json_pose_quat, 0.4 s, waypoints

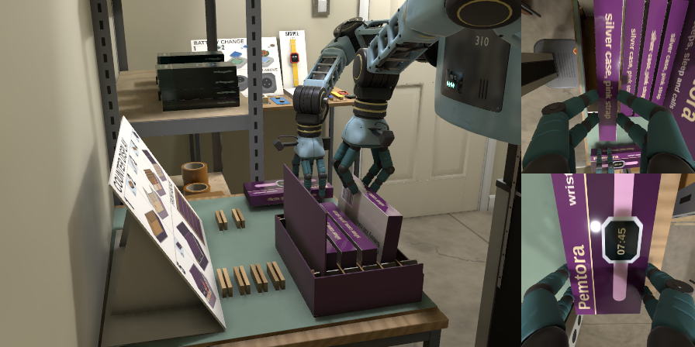R 339 -301 45, 0 0 -100, -3 -100 0, 89, tips 19 -53 132, 19 52 132, -19 52 132, -19 -53 132. L 347 18 164, 9 0 -100, 100 -2 9, 21, tips 19 18 130, 19 -19 130, -19 -19 130, -19 18 130. Base. Camera 750 890 525, -22 -92 -34, -97 24 -2
{"right": {"position": [0.339, -0.301, 0.045], "rotation": [0.002, 1.000, -0.017, 0.001], "gripper": 0.089, "thumb": [0.019, -0.053, 0.132], "index": [0.019, 0.052, 0.132], "middle": [-0.019, 0.052, 0.132], "ring": [-0.019, -0.053, 0.132]}, "left": {"position": [0.347, 0.018, 0.164], "rotation": [0.033, 0.712, 0.700, 0.032], "gripper": 0.021, "thumb": [0.019, 0.018, 0.130], "index": [0.019, -0.019, 0.130], "middle": [-0.019, -0.019, 0.130], "ring": [-0.019, 0.018, 0.130]}, "base": [0.000, 0.000, 0.000]}

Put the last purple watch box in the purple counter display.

{"right": {"position": [0.341, -0.294, 0.073], "gripper": 0.074, "thumb": [0.019, -0.025, 0.132], "index": [0.019, 0.008, 0.127], "middle": [-0.019, 0.009, 0.129], "ring": [-0.019, -0.008, 0.127]}, "left": {"position": [0.356, 0.018, 0.131], "rotation": [0.002, 0.713, 0.701, 0.003], "gripper": 0.006, "thumb": [0.019, -0.004, 0.119], "index": [0.019, 0.015, 0.110], "middle": [-0.019, 0.016, 0.110], "ring": [-0.019, -0.016, 0.110]}}
